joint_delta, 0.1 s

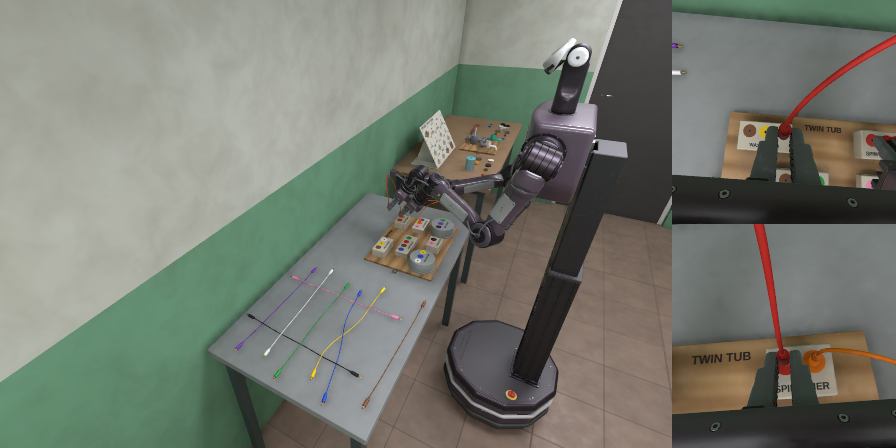R joints 16 7 -32 72 10 -49 25, 617 -95 96, 62 1 -79, 1 -100 0, 11. L joints 16 4 -29 96 25 -78 5, 598 97 246, 54 1 -84, 1 -100 -1, 11. Torso joints 910. Base. Camera 54 1401 1095, 45 -70 -56, -86 -52 -4

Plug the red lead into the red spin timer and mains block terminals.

R501498499490501509501489 L500500500500500500500489 B500500500
